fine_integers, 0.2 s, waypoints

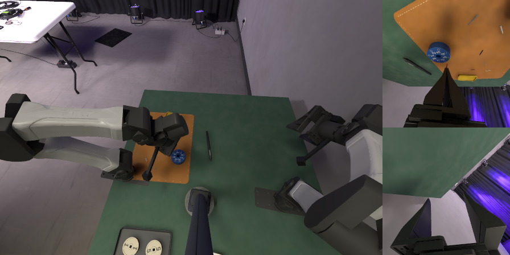R 297 -326 114, 72 26 -64, 14 85 50, 75. L 156 136 73, 44 -20 -88, 42 91 1, 1. Camera -91 12 633, 54 10 -83, 18 -98 0
29694,-32633,11386,4278,22872,5445,7500,15604,13639,7255,5751,25810,-1364,144

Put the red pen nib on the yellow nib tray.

29694,-32630,11386,4277,22872,5446,7500,18991,13884,7753,5155,26240,-1074,116
